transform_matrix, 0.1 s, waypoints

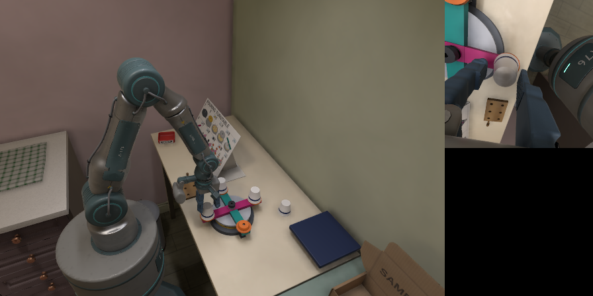R 344 103 123, -10 -3 -99, -96 -25 11, 57. Base. Camera 305 -670 1022, 13 78 -61, 99 -16 0
matrix: 0.253 -0.962 -0.105 0.344 -0.967 -0.252 -0.026 0.103 -0.002 0.108 -0.994 0.123; gripper: 0.057
base: 0.000 0.000 0.000

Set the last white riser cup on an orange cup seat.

matrix: 0.243 -0.965 -0.102 0.358 -0.970 -0.242 -0.024 0.100 -0.001 0.105 -0.994 0.163
